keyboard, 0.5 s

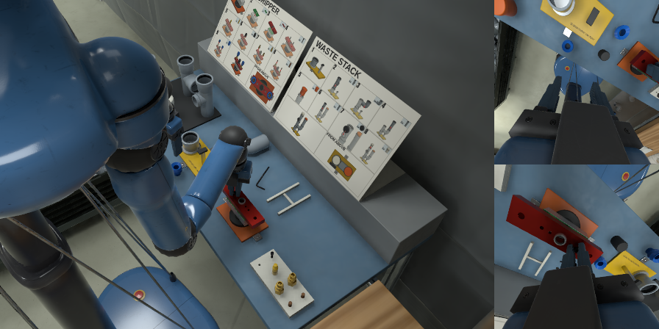R -38 1098 816, 0 100 0, -98 0 19, 9. L -234 1002 910, 0 100 0, 81 0 -59, 57. Base. Camera 1204, 0 77 64, 100 0 0

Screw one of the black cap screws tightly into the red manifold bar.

R> q6 z7
